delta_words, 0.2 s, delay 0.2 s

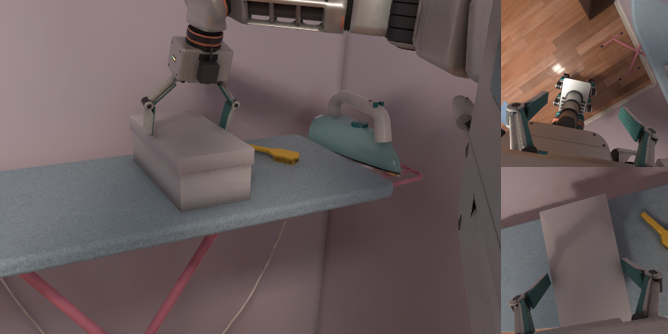R -111 303 986, -19 96 19, 88 7 47, 144. L -72 10 331, 0 100 0, 29 0 96, 144. Camera 1281, 1 35 94, 100 -4 0

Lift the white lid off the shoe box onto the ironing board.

R left 1 down 17 tipaway 2 tipright 3 close 1 L right 0
